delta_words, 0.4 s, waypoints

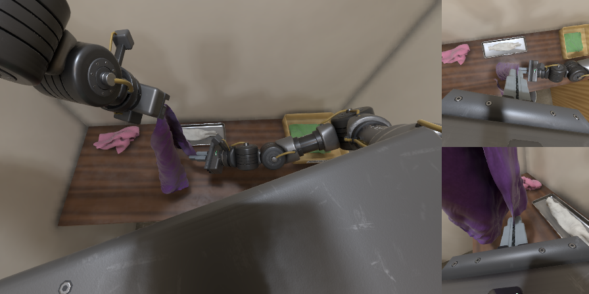R -101 651 297, -89 41 19, 21 -1 98, 2. L -141 351 281, 16 88 45, 95 0 -33, 2. Base. Camera 821, 0 89 46, 100 0 0

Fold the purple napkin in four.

R right 1 tipaway 0 open 2 L right 2 tipaway 0 open 1 B500500382
